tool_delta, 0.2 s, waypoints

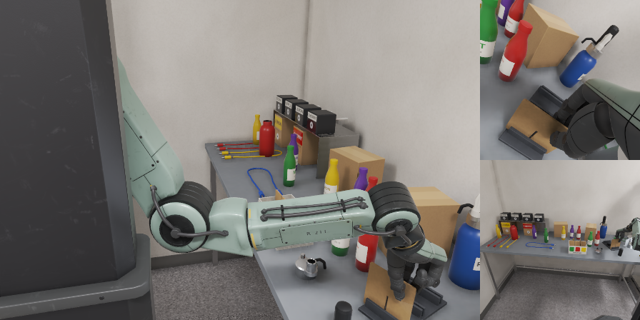R 337 492 592, 0 100 1, 84 0 54, 0, tips 20 46 148, 30 63 150, 8 63 149, -14 48 75. Base. Camera 590, 0 33 94, 100 0 0

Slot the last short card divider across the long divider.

R500500494500500499500t501515495i498492497m500493497r500501496 B500500499
